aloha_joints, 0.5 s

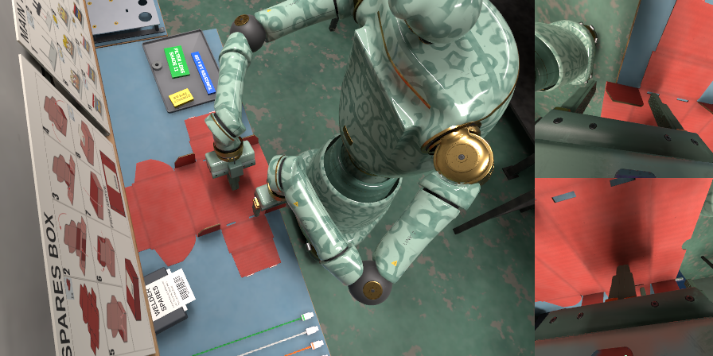R joints 78 10 -74 83 103 -97 3, 510 56 32, -3 32 -95, -100 -8 1, 0. L joints 63 34 -61 119 116 -137 38, 425 139 29, 0 0 -100, 100 7 0, 92. Torso joints 243. Base. Camera 649 414 993, -22 -34 -92, -94 31 11
[1.105, 0.601, -1.073, 2.076, 2.024, -2.398, 0.669, 0.84, 1.367, 0.174, -1.292, 1.447, 1.806, -1.692, 0.053, 0.00, 0.243, 0.000, 0.000, 0.000]

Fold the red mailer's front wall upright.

[1.104, 0.599, -1.075, 2.075, 2.023, -2.399, 0.669, 0.84, 1.236, 0.157, -1.212, 1.438, 1.695, -1.513, -0.080, 0.00, 0.243, 0.000, 0.000, 0.000]
